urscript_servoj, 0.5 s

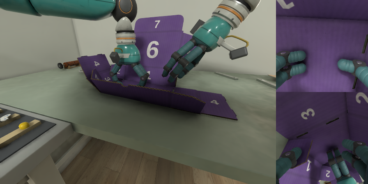R joints 93 58 -62 108 90 -62 -80, 507 -21 870, 10 52 -85, -86 48 19, 71, tips 0 -45 146, 12 43 147, -12 43 147. L joints 96 55 -70 97 84 -85 -37, 526 135 804, 1 -1 -100, 18 98 -1, 49, tips 0 33 131, 12 -33 132, -12 -33 132. Torso joints 396. Base. Head 13 25. Camera 186 21 954, 88 20 -42, 23 -97 0
servoj([1.6204, 1.0080, -1.0819, 1.8776, 1.5697, -1.0760, -1.3905]) # right
rq_move(112) # right
set_thumb([0.000, -0.045, 0.146]) # right
set_index([0.012, 0.043, 0.147]) # right
set_middle([-0.012, 0.043, 0.147]) # right
servoj([1.6829, 0.9518, -1.2252, 1.6850, 1.4670, -1.4876, -0.6517]) # left
rq_move(155) # left
set_thumb([0.000, 0.033, 0.131]) # left
set_index([0.012, -0.033, 0.132]) # left
set_middle([-0.012, -0.033, 0.132]) # left
set_torso([0.396])
set_base([0.000, 0.000, 0.0000])
set_head([0.2280, 0.4365])

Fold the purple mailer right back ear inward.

servoj([1.6356, 0.9712, -1.0771, 1.8361, 1.5709, -1.0909, -1.3954]) # right
rq_move(116) # right
set_thumb([0.000, -0.042, 0.146]) # right
set_index([0.012, 0.043, 0.146]) # right
set_middle([-0.012, 0.043, 0.146]) # right
servoj([1.6732, 0.9466, -1.2320, 1.6782, 1.4606, -1.4773, -0.6551]) # left
rq_move(153) # left
set_thumb([0.000, 0.034, 0.133]) # left
set_middle([-0.012, -0.034, 0.132]) # left
